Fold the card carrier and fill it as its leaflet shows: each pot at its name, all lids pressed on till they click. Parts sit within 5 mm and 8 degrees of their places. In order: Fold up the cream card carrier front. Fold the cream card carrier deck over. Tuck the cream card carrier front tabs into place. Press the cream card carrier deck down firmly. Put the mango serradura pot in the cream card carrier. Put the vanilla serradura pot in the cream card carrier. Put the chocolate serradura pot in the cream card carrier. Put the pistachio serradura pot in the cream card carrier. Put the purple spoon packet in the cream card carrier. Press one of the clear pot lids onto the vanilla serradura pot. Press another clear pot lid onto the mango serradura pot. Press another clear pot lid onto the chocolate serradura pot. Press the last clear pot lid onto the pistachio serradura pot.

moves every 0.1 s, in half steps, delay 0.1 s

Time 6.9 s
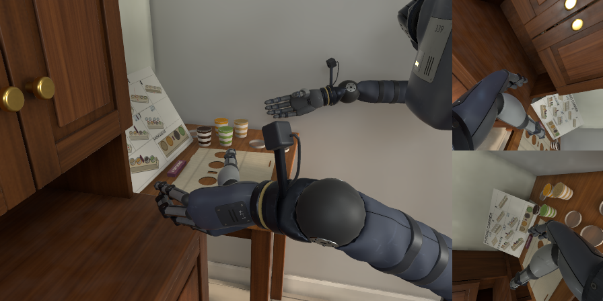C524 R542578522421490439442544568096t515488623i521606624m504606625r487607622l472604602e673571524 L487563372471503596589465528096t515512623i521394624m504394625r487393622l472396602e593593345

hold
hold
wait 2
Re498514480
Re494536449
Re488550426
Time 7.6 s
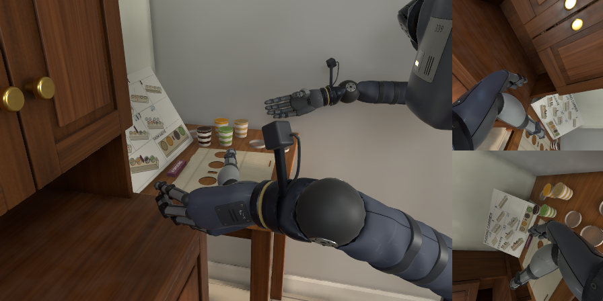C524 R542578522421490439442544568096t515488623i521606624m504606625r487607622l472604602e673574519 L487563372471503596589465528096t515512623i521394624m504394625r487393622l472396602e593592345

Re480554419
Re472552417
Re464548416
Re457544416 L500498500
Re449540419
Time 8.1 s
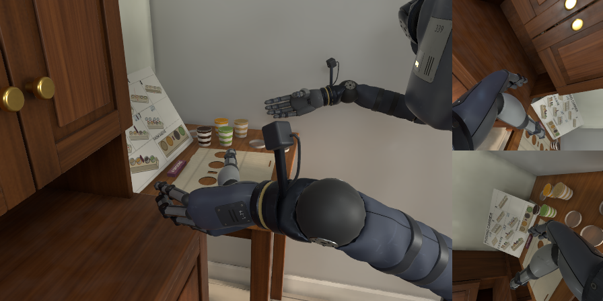C524 R542578522421490439442544568096t515488623i521606624m504606625r487607622l472604602e664588496 L487563372471503596589465528096t515512623i521394624m504394625r487393622l472396602e593592345

R500500500e444534422
Re438528424
Re440522434
hold
Re488504489
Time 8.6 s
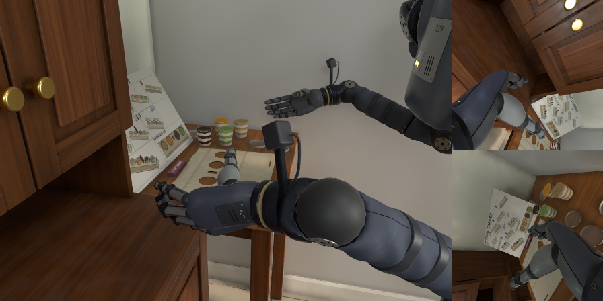C524 R542578522421490439442544568096t515488623i521606624m504606625r487607622l472604602e650594480 L486563372471503596589464528096t515512623i521394624m504394625r487393622l472396602e593592345

hold
hold
hold
Lt502499500i500499499
Lt527482502i501494497m500494499r500498500
Lt554452492i503477488m500480496r499489496l498497498
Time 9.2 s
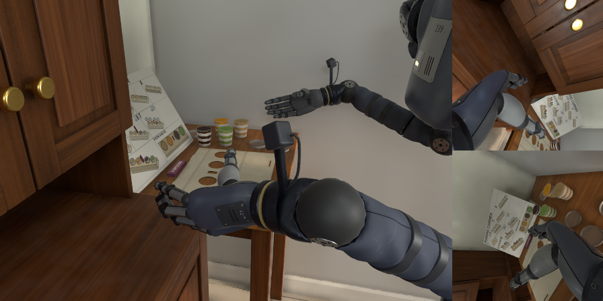C524 R542578522421490439442544568096t515488623i521606624m504606625r487607622l472604602e650594479 L486563372471503596589465528096t517511623i521394624m504394625r487393622l472396602e593592345

Lt557424473i504470481m500466487r497475488l495493495
Lt527410455i504473479m500466484r496471483l491486488
Lt491426457i503485486m501477485l490485486
Lt477456474m501489491r498489491l493487488
Lt481483491i501495495m500492492r499493493l496494493
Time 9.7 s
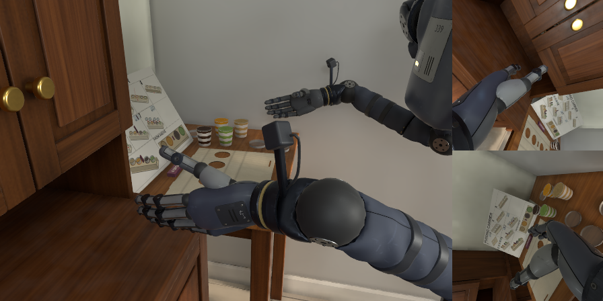C524 R542578522421490439442544568096t515488623i521606624m504606625r487607622l472604602e650594479 L486563372471503596589465528035t570406579i526361601m504353608r484362605l463384593e593592345

Lt491495498r499495494l498496496
Lt496498500r499496495l499499499
Ri498500500m500487500r500495501 Ll499497497
Ri496500500m500461491r500472499l501485506 Ll500500499
Ri495500500m501443468r501440477l505454502
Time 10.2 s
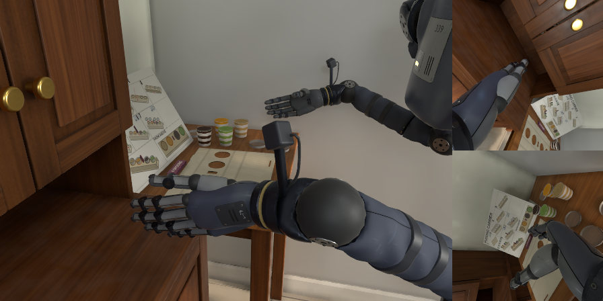C524 R542578522421490439442544568096t515488623i520606624m504599625r488604622l472604602e650594479 L487563372471503596589465528030t556396575i527357597m504346602r482355598l460379588e593592345

Rm502453453r502441452l507436478 Lt501500500
Ri498500500m502476459r504465447l506452454 Ll499496495
Rr502491466l504479458
Rl501499477
Rr500500497l501500495 Lt499500500
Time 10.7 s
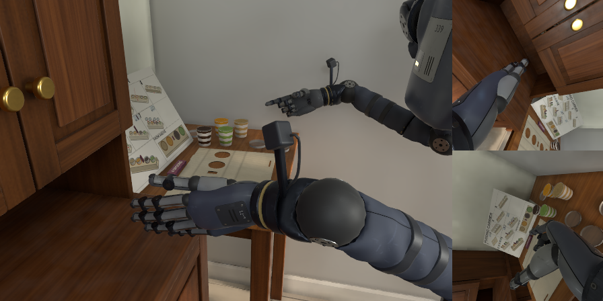C524 R542578522421490439442544568072t515488623i516605624m506544575r490540568l478538564e650594479 L487563372471503596589465528030t556396574i527357597m504346602r482355597l461380589e593592345

R497500499502498499500t500506501i499494501l501501497 L502500506498502501500
R491500501506496498500t500512501i499489501e503502525 L508500522495504503500
R482498502511492495500t500512501i500488501l500501498e506502547 L514498539490508510500
R472496502519488492500t500511499i500487494e505498574 L522498560483514514500
R465496502525486490500t500511493i500487488e500496592 L526498577480516516500
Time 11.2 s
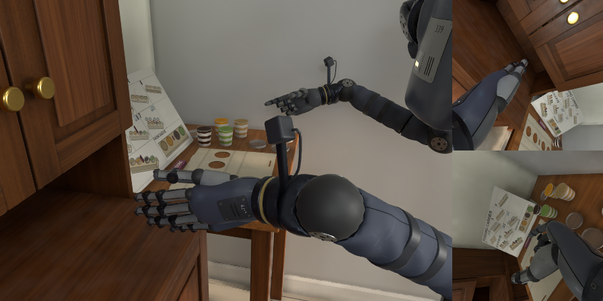C524 R539578522424496435440541568054t515500624i515593625m506544575r490540566l479539560e650594489 L489563378475506597592471526030t555396574i527357597m504346602r482355597l461380589e594593346

R460496501526484489500t500513484i501487483e489494597 L530498586479518519500
R460496501527482486500t500511484i500497492 L532496589478520520500
R458496500528482488500t500504491i501497494 L532496589478520520500
R458496500528482488500t500501499i500500499 L532496589478520520500
R458494500530482487500t500504501i501494498m500500498r500500498l500500498 L534496591476520519500
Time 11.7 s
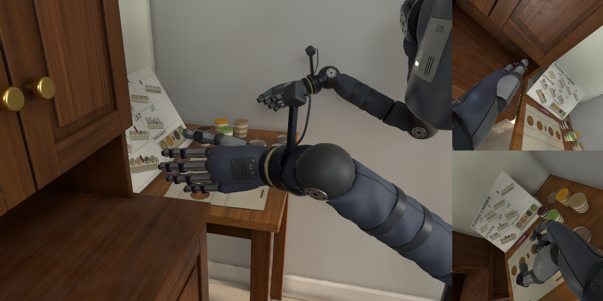C524 R529578522436521426433531567032t516515609i516579609m506544575r490540566l479539560e643593512 L498563402489523597599492513030t555396574i527357597m504346602r482355597l461380588e595594350

R457494501530482487500t500501499i500499500m500500499r500500499l500500499 L534496591475520520500
R457496501528482488500t500506498i500495499m500500498r500500498l500500499 L534496591476520521500e479504519
R456494499528482488500t501499498i500502499m500500501r500500501l501500501 L531496591478520520500e474504525
R454494497528482488500t500499498 L532496592478520520500e470502528
R453494499528482488500 L534496591478520520500e466502528
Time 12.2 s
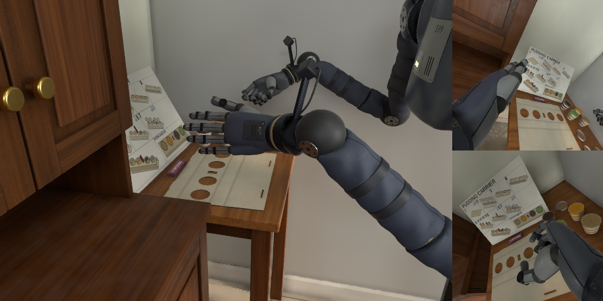C524 R518577522453548426425522562027t516518608i516576608m506544574r490540565l479539559e627587530 L508563426500543590599512494030t555396574i527357597m504346602r482355597l460379588e589595355

R456496499528482488500 L534496591476520519500e462502533
R457496498528482488500 L534498591476520519500
R457498498528482488500 L534500591476520521500
R457500498531482488500 L533506587478520520500e457494530
R459502497529482490500 L532520582478518520500e455488512
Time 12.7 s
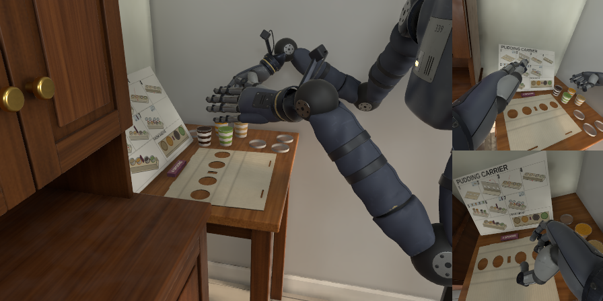C524 R506578522473571435417516553030t516516607i516578608m506544574r490540566l479539560e609578541 L517563451506563578592527471030t555396574i527357597m504346602r482355597l460379588e578595365

R461506496528484488500 L529538577481516518500e470492513
R462512494528484488500 L527558571483516514500e489498512
R461522496528482488500 L527574567485514513500e492496503
R453538496528482488500 L523586562486512512500e501500502
R449552494529482490500 L521592556486510512500e512506511
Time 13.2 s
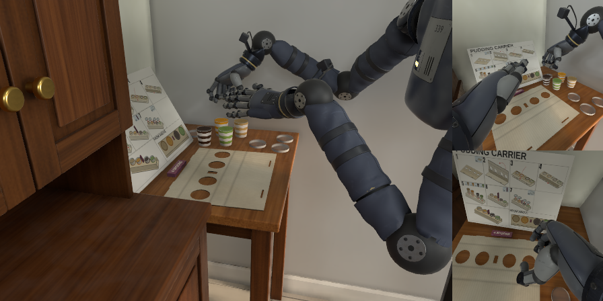C524 R496583522492588453410514542030t516516607i516578608m506544574r490540566l479539560e593571542 L525578470506576564581534453030t555396574i527357597m504346602r482355597l460379588e573593367

R449566494529482490500 L520592554486512512500e498500508
R454574493528482488500 L520590554486512512500e491498508
R457578493528482488500 L519592552486510512500e499502520
R458576495529482490500 L522592553486510512500
R459572494528484491500 L523590555486512512500
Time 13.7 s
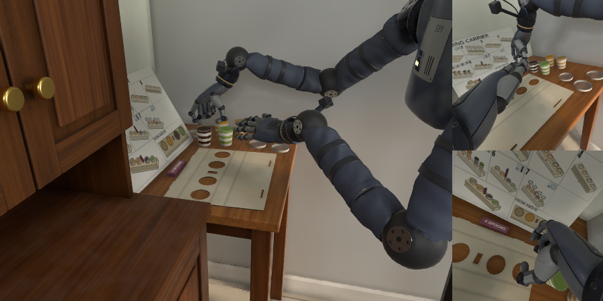C524 R484602522509597478406516530030t516516607i516578608m506544574r490540566l479539560e579568534 L531604485503585553572535440030t555396574i527357597m504346602r482355597l460379588e574594372

R467564494523486491500 L522588553488512511500
R475550495518490495500 L520582550489510512500
R483532497512494496500 L517572542490508510500l500501500
R493514497 L513552533493506507500
L509532520496504505500
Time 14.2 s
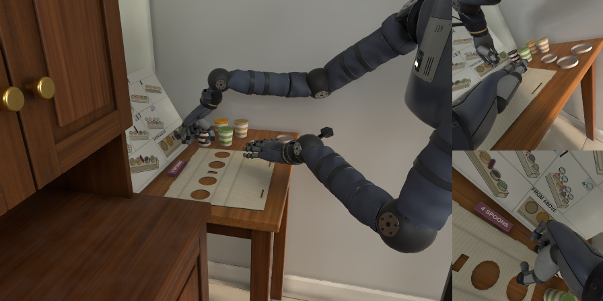C524 R477615521518598496404518523030t516516607i516578608m506544574r490540566l479539560e571567528 L536626497499590543562535429030t555396574i527357597m504346602r482355597l461380589e576595383

L504514509l499496495
hold
L499500498500500500500
hold
L499504498
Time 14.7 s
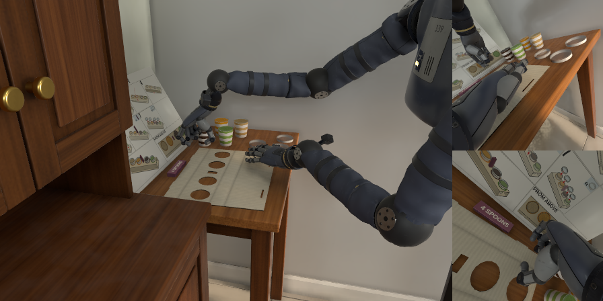C524 R477615521517598496404518523030t516516607i516578608m506544574r490540566l479539560e572567528 L537629499498591542560535428030t555396574i527357597m504346602r482355597l460380588e576595384

R497496499 L499518498
R496494498 L499530498
L499536498
L500536500
L502538499
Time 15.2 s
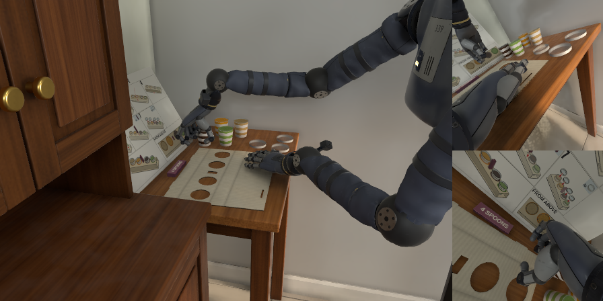C524 R476615521517598496404518523030t516516607i516578608m506544574r490540566l479539560e571567528 L536635499498590543560535428030t555396574i527357597m504346602r482355597l461378587e577595385

L502538499l499500499
hold
Lr500503504l498504504
L501522497r500504505l498505505
Lm500501501l497505505
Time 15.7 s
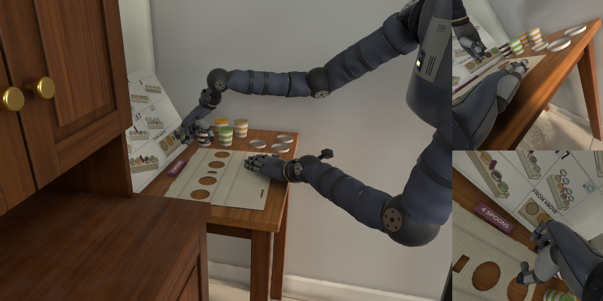C524 R476615521517598496404517523030t516516607i516578608m506544574r490540566l479539560e571567527 L536638499494589544559539429030t555396574i527357597m504346601r483352594l462374581e580595386

Ll497506505
L502522499m500501501r499504505l497507506
R497502502 Lm500501501r499505505l496507505
R495504503 Ll496506504
Lr500506506l496504503
Lm501502502l496505505
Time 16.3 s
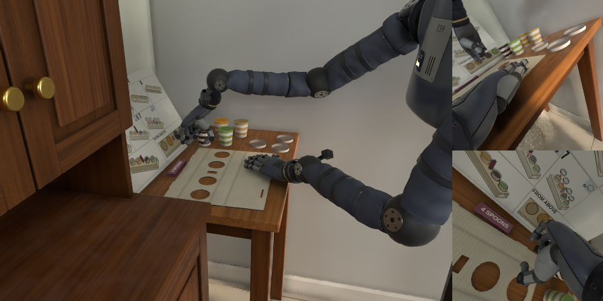C524 R476615521517598496404518523030t516516607i516578608m506544574r490540566l479539560e571566527 L536638499494589545559539429030t555396574i527357597m504346601r482353594l460375580e579595386

Lr500507508
Lr500508509l497506507
R497514502 L499528496m501502503r500508510
R495530503 L498536497l497507508
R494542502 L498536497m501503503r500507509
R492544503 Lr500509510l497508509
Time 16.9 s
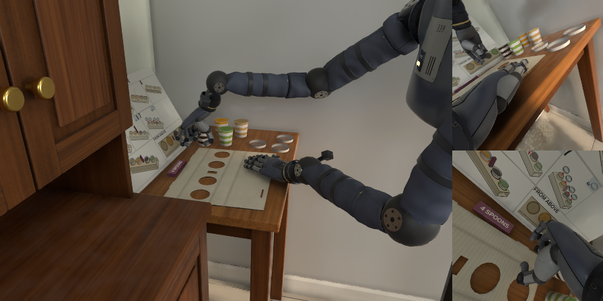C524 R476618521517598496404517523030t516516607i516578608m506544574r490540566l479539560e570567526 L536639500493589546558541430030t555396574i527357597m505345601r482352594l460374579e580595386

R493540505 Lr500508509l497508510
R497536502 Lm500503504r500509510l496509511
R498524501 Lm500504504r500510511
R498512504
Lm500503504r500511511l496511511
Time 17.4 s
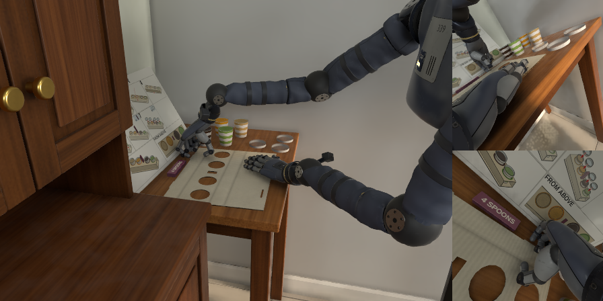C524 R476626521517598496404517523030t516516607i516578607m506544574r490540566l479539560e570568524 L535639500491588546558542430030t555396574i527357597m505347602r483353595l460374581e581596386

Lm500504505r500511511l496511512
Lr500511512l496512512
R504506502 Lm499503503r500512512l496513512
R512506499 Ll495512511
R513506498i499500500 Lm499501502l495513512
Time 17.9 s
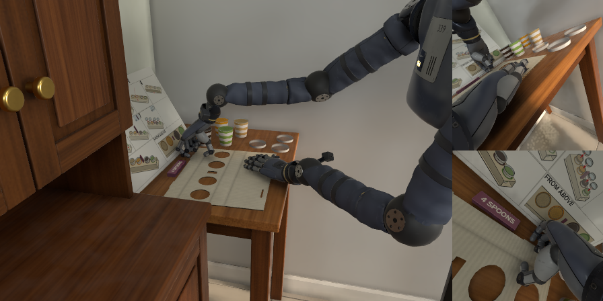C524 R476626521517599496404517523030t516516607i516578607m506544574r490540566l479539560e572569525 L535638500491588546557543430029t555396574i527357597m505348604r483355597l460376583e581596386

R513506498i499500501 Lm499501501l496513512
R512506499 Lm499501501r500511510
Ri500496500 Ll496514512
R504510502i500493499 Lm500500499
Ri500492499
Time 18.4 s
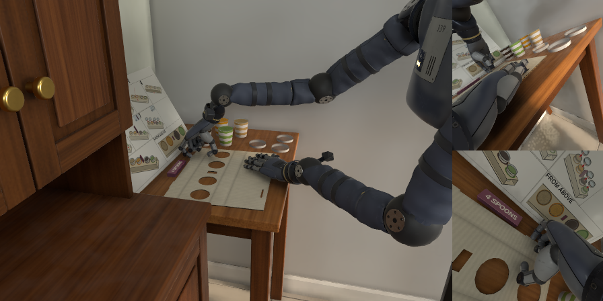C524 R479625520516599496404516523032t516516607i515583608m506544574r490540566l479539560e574571526 L535638500490588546557543430028t555396574i527357597m504349606r482356598l460377585e581596386

Ri501491499 Lm500499498r500510510l496513511
R504502502498500494500i501490499 Lm500498497l496513512
R504492502498500489500i501489499
R501484502498500487500i501487498 Lm499498496r500509509
R502482503497500485500i501486497 Lm499498496
R506478501496500483500i502485497 Lm499498495l496513511
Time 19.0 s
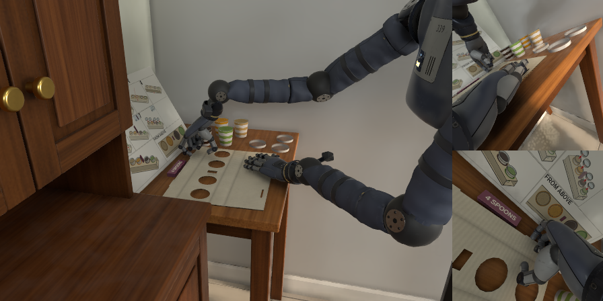C524 R479622520522597495405522522032t516516607i515583609m506544574r490540566l479539560e570567525 L535638500490588546557543430029t555396574i527357597m504349605r482356598l460377585e581596386

R508478502496500481500i502485496 Lm500497494r500509508l496514512
R510480500496500481500i502484496 Lm500496493l496513511
R509484499496500483500i502484496 Lm501499499r500508508l496514512
R509494499496500488500i502483496 Lm500502503r500509509
Lm500502504
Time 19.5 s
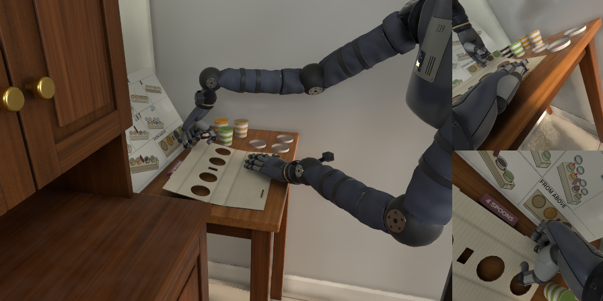C524 R479615521534594492409535521031t516516607i515581608m506544574r490540566l479539560e565562524 L535638500490588546557543430030t555396574i527357597m504345599r483356598l460377584e581596386

Ri502483496 Lr499508508
Ri502483496 Ll495515512
hold
R512504496498500489500i502483496
R517494496496500483500 Lr499507508
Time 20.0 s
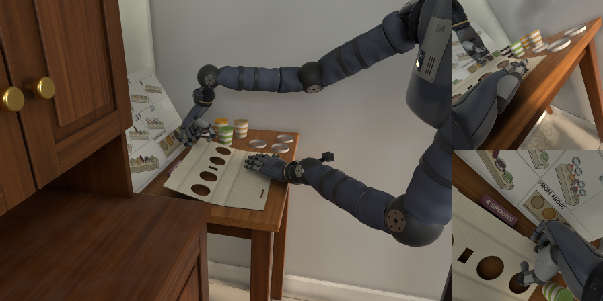C524 R479614521535593492409536521030t516516607i516579607m506544574r490540566l479539560e564561524 L535638500490588546557543430030t555396574i527357597m504347602r483356598l460377584e582596386

R520488494495500482500i502483497 Ll495515513
R522486492495500479500 Ll495516513
R526486492495498479500 Lr499508508
R530486491495498479500 Lr499509508l495515513
R535490491495498482500i502484499
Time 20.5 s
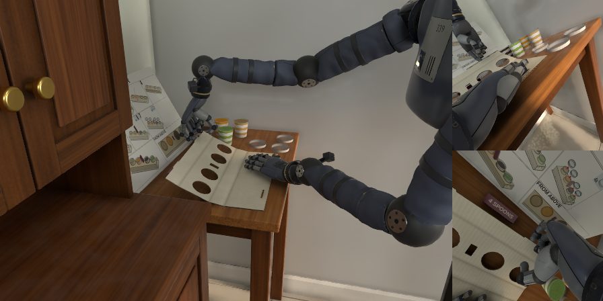C524 R482606520546588489415547521029t516516607i516577605m506544574r490540566l479539560e560556523 L535638500489588546557544430030t555396574i527357597m504347602r483356599l460377585e582596386

R538494488495498486500 Lr499507506
R531504488498498489500i500491503 Lr498506506
R520514491i499497505
Ri498502506
R508520494i498506508 L499538496
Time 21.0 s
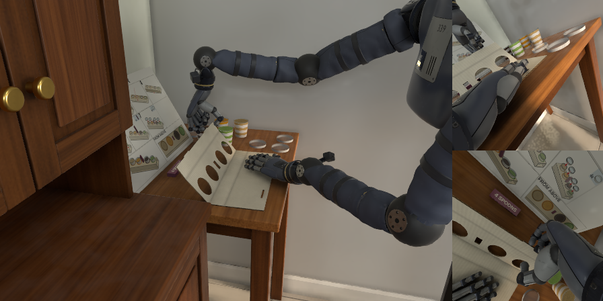C524 R487602519551585488417552521023t516516607i518564602m506544574r490540566l479539560e561556525 L536638500490588546557543430030t555396574i527357597m504347602r482356598l460377585e582596387

Ri497509508
Ri497511508 Lr499506506
Ri497510508 Ll495516513
Ri497509507
Ri498505506
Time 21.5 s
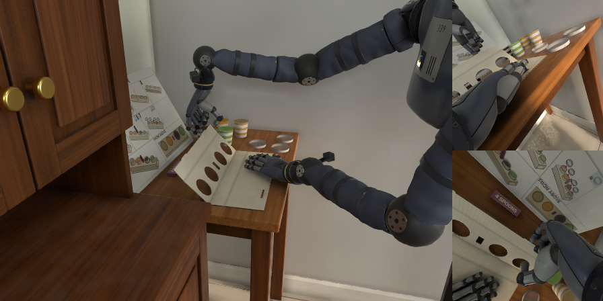C524 R486601519550586488417552520030t516516607i516579608m506544574r490540566l479539560e561556525 L535638500490588546557543430030t555396574i527357597m504347602r482356598l460377585e581596387

Lr499505506l495516513
Ri500493502
Ri501487500
Ri502483499 Lr499505505l496517513
R520514501i502481498 Lr499506506
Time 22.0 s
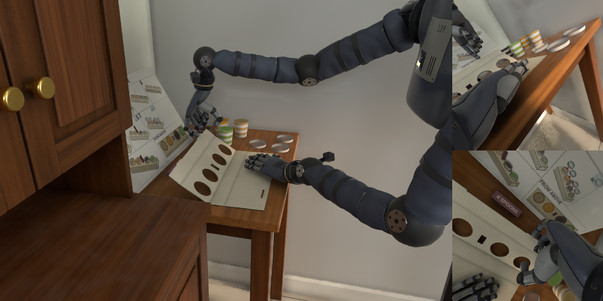C524 R486602518550586488416551520036t516516607i514590610m506544574r490540566l479539560e561557525 L535638500490588546557543430030t555396574i527357597m504347602r482355598l460377585e581596386

R532502497499500496500i502481498
R544492494500500500500i502482498 Lr499505505
R555488491502498506500i501486499e552532540 Lr499504504
R560492488502498511500i501491501e563534542
R559500486503500515500
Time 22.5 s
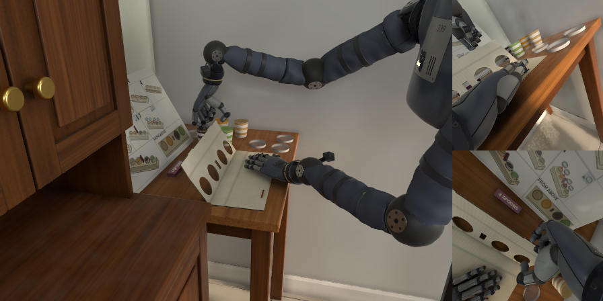C524 R494596517543590490413544521026t516516607i517570605m506544574r490540566l479539560e572563533 L535638500490588546557543430030t555396574i527357597m504347602r482356598l460377585e581596387

R557508487503500515500i499501504 Lr499504504
R554516487502498513500i498504505 Ll497516514
R542520490501498509500i498508505
R523522494i497510506 Ll497518515
R497522499i497513506 Ll497518515
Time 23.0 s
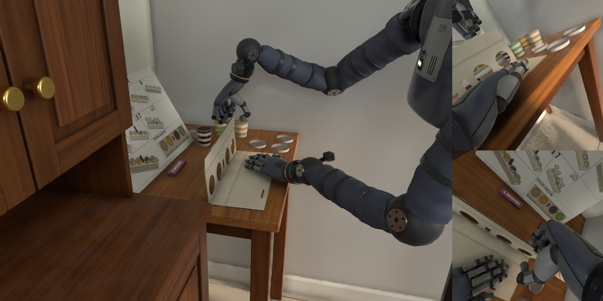C524 R506594515527596493407528522024t516516607i518567604m506544574r490540566l479539560e586569539 L536638500490588546557543430030t555396574i527357597m504347602r482355597l460377584e581596387

R472522505498500489500i497514506
R451524510497500485500i497515506
R435530515496498481500i497514506 Ll498518515
R426534517498498482500i497511505
R425534518498500487500
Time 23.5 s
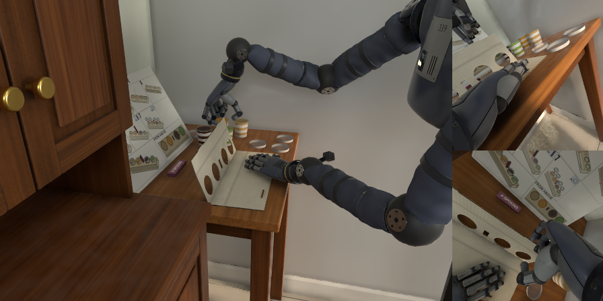C524 R495595517534594492409535521032t516516607i515582608m506544574r490540566l479539560e573564533 L536638500490588546557543430030t555396574i527357597m504347602r482355598l460377585e581596387

R431524513500498493500i499501502 Lr499504504
R441502502500492500500i500495499
R453494484499482503500i501492497 Ll497519515
R466496465501474504500i501493497
R478502454501468504500i501496498
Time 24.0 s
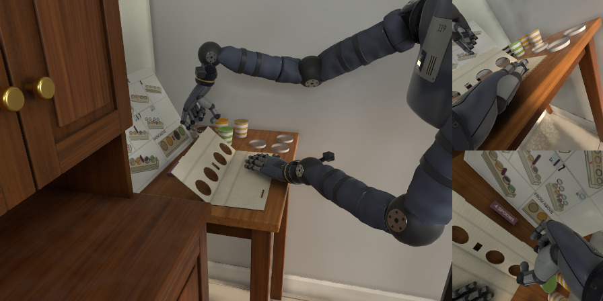C524 R481598516538592495409539513031t516516607i515581609m506544574r490540566l479539560e562557525 L535638500490588546557543430030t555396574i527357597m504347602r483356598l460377585e581596387

R483504454499468503500
R486504461499474503500 Lr499504504
R487504470499480503500
R490504482498486501500 Lr498504505
hold
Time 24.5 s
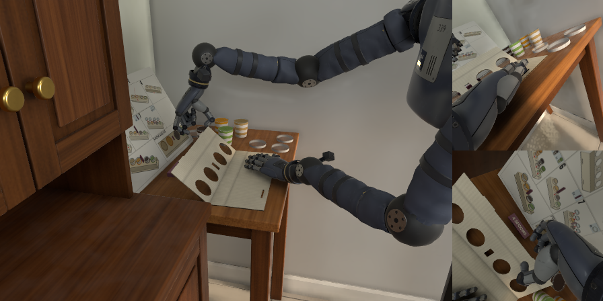C524 R478597505536593504407536490030t516516607i516578608m506544574r490540566l479539560e559557521 L535638500490588546557543430030t555396574i527357597m504347602r483356598l460377585e581596387

R494506502 Lr498503504
hold
R495504503500500500500 Lr498502503
R495504503 Lr498504504
Lr499505505
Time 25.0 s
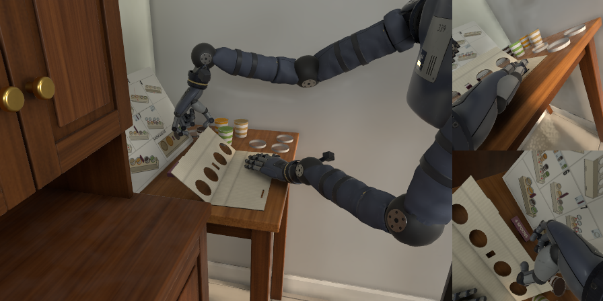C524 R478597505535594505407535489030t516516607i516578608m506544574r490540566l479539560e559557521 L535638500490588546557543430030t555396574i527357597m504347602r482356598l460377585e581596387

Lr499507507
Lr499502502l498517514
R493508505 Lr498501501
R492510506 Lr498501500
Lr498501500
Lr498502500
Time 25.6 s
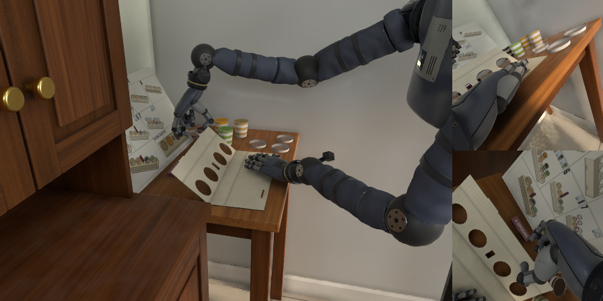C524 R477598505535593504407536489030t516516607i516578608m506544574r490540566l479539560e559557521 L535638500490588546557543430030t555396574i527357597m504347602r482356599l461378586e581596387

Ll498517514
Lr498502500
Rt501499502i500501503m500500501 Lr499503501
Rt502495509i500507511m499501513r500500504l500499501 Lr499500499l497517514
Rt502486515i502518516m498513534r499503528l501498516 Lr499499499
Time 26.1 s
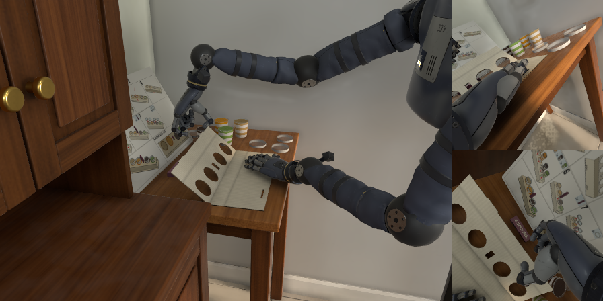C524 R477598505535593505407535489031t516516608i516579610m506544575r490540566l479539560e559557521 L535638500490588546557543430030t555396574i527357597m504347602r482356596l461377585e581596387

Rt500477514i503523512m498542547r497531552l498511539 Lr499502503
Rt497477507i505518505m499554536r497556550l493543546
Rt500485502m500548517r498564527l491563528 Lr500503504l497518515
Rt499494500i502503500m500527502r500539505l495550506 Lr500500501
Rt499498500m500512500r501518498l499526494 Lr500501502l496519515
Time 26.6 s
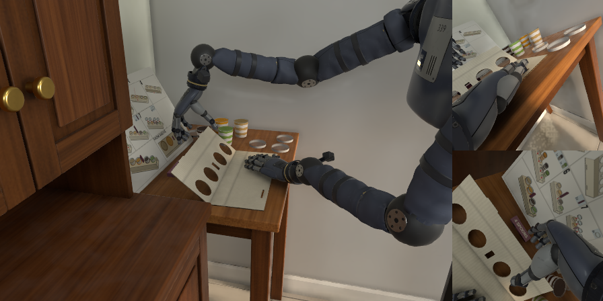C524 R477598505535593504407536489096t516489623i521605624m504599626r487597623l472587609e559557521 L535638500490588546557543430030t555396574i527357597m504347602r482355596l461376584e581596387

Rl501511495
Rt499501500i500499500m500499500r500501499l500502499 Lr500504504
R497506502501500497500t500509501i500491501m500489500r500490500l500495503 L501524497r501504505l496519516
R498510504499498496500t500512501i500488501m500488500r500488500 L501502497r501504505
R499514506501496494500t500508501m500488500r500488500 L501484497
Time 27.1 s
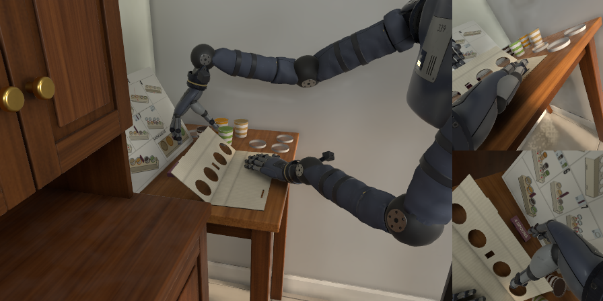C524 R477598505536593505408536489092t515493624i521600625m504599625r488600622l472599605e559556520 L535637500491589545558542430030t555396574i527357597m504347602r482356598l460379587e580595386

R501514504501496494500t500506500i500494500m500495500r500495500l501497501 L501472497r500499500l497516512
R503510501501496494500t500505501m500499500r500497500l501496501 L501476494r500497497l498513509
R506510501501496494500t500517501i500492501m500497500 L502488496l498508505
R506510501501498494500t500504501i500497501m500498500l500499501 L498494489495496493500r500497497l500504502
R506512501500498493500t500511500i500493501m500496500 L487490477492492496500r500497497l500501500e495500489
